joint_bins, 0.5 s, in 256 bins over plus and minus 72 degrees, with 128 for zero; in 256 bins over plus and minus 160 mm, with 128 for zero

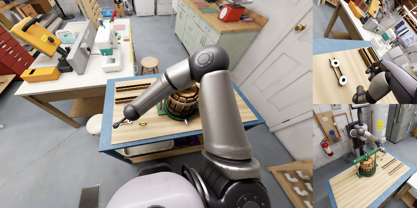R joints 120 8 49 118 -125 -49 112, 431 82 953, 0 0 -100, 96 28 0, 24, tips 13 14 90, 14 65 92, 5 37 62, -9 34 56. Torso joints 826. Base. Head -10 56. Camera 122 -13 1487, 55 -10 -83, -17 -98 0

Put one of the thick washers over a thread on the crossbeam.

119 122 126 122 123 127 133 76 128 128 128 128 128 128 128 128 128 128 128 128 128 128 128 128 128 128
